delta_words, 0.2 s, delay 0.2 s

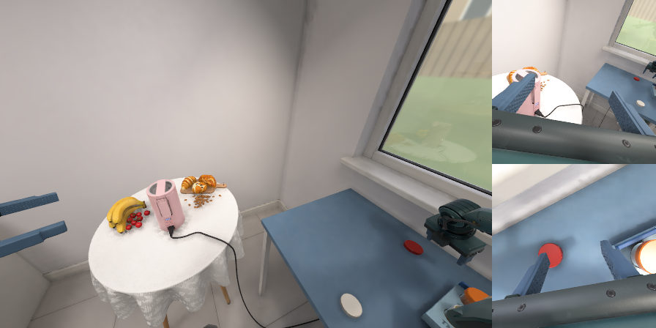R 669 526 325, 44 90 7, 16 0 -99, 77. L -388 252 232, 64 19 75, 76 1 -65, 110. Base. Camera 1387, 0 51 86, 100 0 0

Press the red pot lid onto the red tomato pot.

R left 17 down 26 away 62 ccw 1 tipright 3 L right 0 B500500500
